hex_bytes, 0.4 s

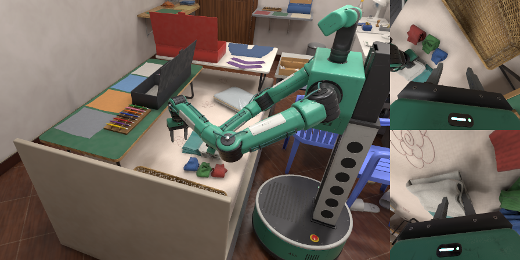R 109 1107 1353, -4 87 48, -42 42 -80, 36. L -82 856 1155, -1 100 1, -95 0 -32, 60. Base. Camera 1150, 0 57 82, 100 0 0

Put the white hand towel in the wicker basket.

8598DF71763F83F7EDACB800800800800800800755800800800
